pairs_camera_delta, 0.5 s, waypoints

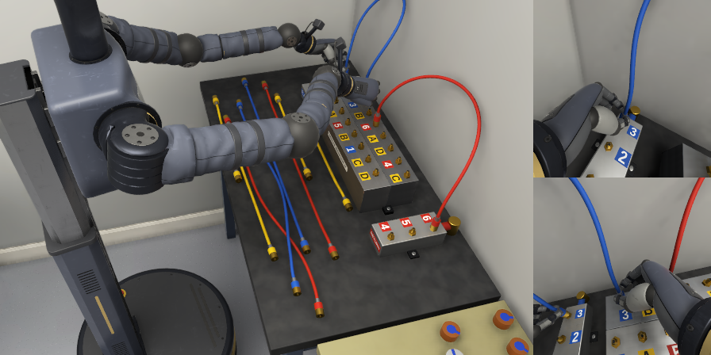R 284 -256 1486, 13 -4 99, 98 16 -12, 0, tips 15 36 125, 17 57 126, 7 45 63, -11 43 56, -22 42 51. L 250 -354 1637, 62 74 25, -52 63 -58, 0, tips 15 -38 124, 17 -59 125, 7 -45 63, -10 -43 56, -22 -42 51. Base. Camera 1888, 0 -69 -72

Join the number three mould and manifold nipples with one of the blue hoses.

R: position x=+2 y=+19 z=+20 rotation rx=+0.0 ry=+0.0 rz=-0.1 grip=+1 thumb thumb_x=+1 thumb_y=+16 thumb_z=-5 index index_x=+1 index_y=-16 index_z=-5 middle middle_x=+0 middle_y=+0 middle_z=+0 ring ring_x=+0 ring_y=+0 ring_z=+0 little little_x=+0 little_y=+0 little_z=+0 | L: position x=+2 y=+19 z=+20 rotation rx=-0.3 ry=-0.3 rz=+0.3 grip=+1 thumb thumb_x=+1 thumb_y=-13 thumb_z=-4 index index_x=+1 index_y=+13 index_z=-5 middle middle_x=+0 middle_y=+0 middle_z=+0 ring ring_x=+0 ring_y=+0 ring_z=+0 little little_x=+0 little_y=+0 little_z=+0
